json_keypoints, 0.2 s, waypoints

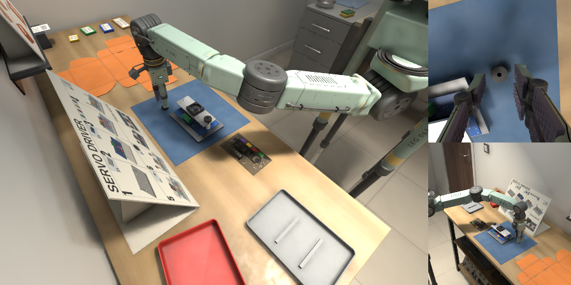R 649 -499 46, 0 0 -100, -21 -98 0, 36. Base. Camera 870 101 564, -38 -50 -78, -80 60 1
{"arm": {"points": [649.4, -499.5, 166.2, 655.3, -471.6, 46.3, 643.3, -526.7, 46.1]}, "base": [0.0, 0.0, 0.000]}

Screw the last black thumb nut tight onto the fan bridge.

{"arm": {"points": [649.5, -499.1, 144.4, 655.5, -471.3, 24.5, 643.4, -526.3, 24.3]}, "base": [-0.3, -0.2, 0.000]}
